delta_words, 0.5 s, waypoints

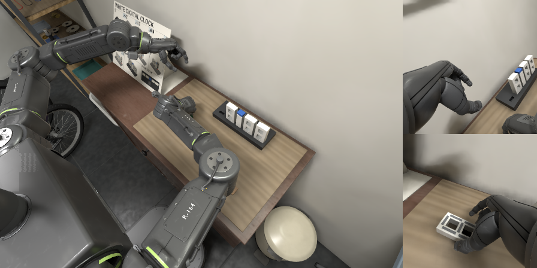R -131 650 537, -24 91 33, 81 0 59, 39, tips 13 4 105, 13 75 106, 6 37 62, -9 34 55, -18 33 49. L -114 448 565, 42 90 -13, -87 36 -34, 21, tips 12 -16 104, 13 -62 105, 5 -36 62, -9 -34 55, -18 -33 49. Base. Camera 696, -8 85 53, 100 9 0

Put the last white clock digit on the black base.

R down 21 tipaway 0 close 1t500500500i500500500m500500500r500500500l500500500 L right 0 open 1t500500500i500500500m500500500r500500500l500500500 B500500500
